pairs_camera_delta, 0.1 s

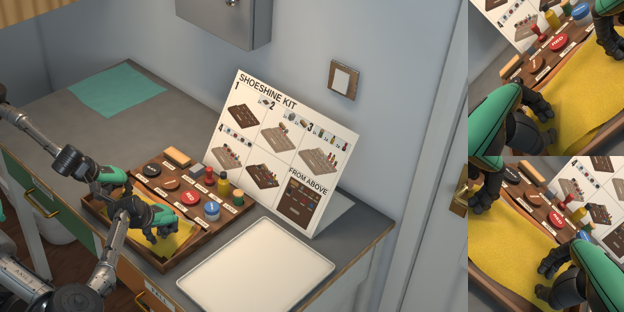R -194 205 1523, -1 76 65, 57 -53 62, 14, tips 15 33 124, 24 62 126, 6 61 125, -10 40 66, -21 39 59. L -313 127 1614, -1 76 65, -79 39 -47, 14, tips 15 -32 124, 24 -61 125, 7 -62 125, -10 -41 66, -22 -39 60. Base. Camera 1172, 1 -76 -65

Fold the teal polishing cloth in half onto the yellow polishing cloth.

R: position x=+0 y=-1 z=-1 grip=+7 thumb thumb_x=+0 thumb_y=-6 thumb_z=+0 index index_x=+0 index_y=+5 index_z=+0 middle middle_x=+0 middle_y=+6 middle_z=+0 ring ring_x=+0 ring_y=+0 ring_z=+0 little little_x=+0 little_y=+0 little_z=+0 | L: position x=+0 y=-2 z=-2 grip=+7 thumb thumb_x=+0 thumb_y=+6 thumb_z=+0 index index_x=+0 index_y=-6 index_z=+0 middle middle_x=+0 middle_y=-6 middle_z=+0 ring ring_x=+0 ring_y=+0 ring_z=+0 little little_x=+0 little_y=+0 little_z=+0 | base forward=+0 left=+0 turn_left=+0.0
